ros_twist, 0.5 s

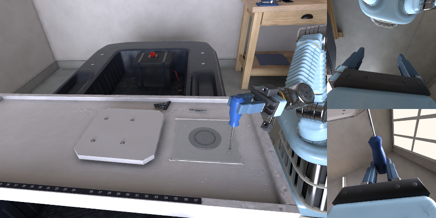R 449 -642 967, 47 -86 19, 88 48 0, 28. L 311 -32 962, 0 0 -100, 0 100 0, 94. Camera 925 -758 1298, -80 -14 -59, -13 99 -7

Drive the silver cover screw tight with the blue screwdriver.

right_twist: {linear: {x: 0.000, y: -0.001, z: -0.001}, angular: {x: 0.00, y: -0.01, z: 0.80}}
right_gripper: {position: 0.000}
left_twist: {linear: {x: 0.000, y: 0.000, z: 0.000}, angular: {x: 0.00, y: 0.00, z: 0.00}}
left_gripper: {position: 0.094}
